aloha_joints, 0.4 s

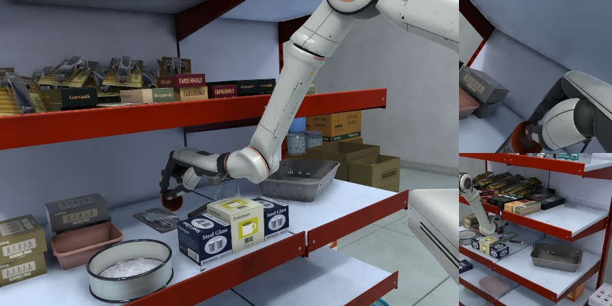R joints -59 53 97 6 -58 24, 422 728 106, 23 63 -75, 35 66 66, 0, tips 22 58 176, 24 78 178, 9 64 89, -14 61 79, -31 59 72. Torso joints 504. Camera -472 402 390, 97 16 -19, 15 -99 -5
[-1.038, 0.930, 1.696, 0.111, -1.012, 0.418, 0.00, 0.022, 0.058, 0.176, 0.024, 0.078, 0.178, 0.009, 0.064, 0.089, -0.014, 0.061, 0.079, -0.031, 0.059, 0.072, 0.504]

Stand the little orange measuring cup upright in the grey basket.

[-0.903, 0.898, 1.813, 0.137, -1.120, 0.548, 0.00, 0.022, 0.068, 0.173, 0.025, 0.069, 0.175, 0.009, 0.064, 0.089, -0.015, 0.061, 0.079, -0.030, 0.059, 0.073, 0.504]
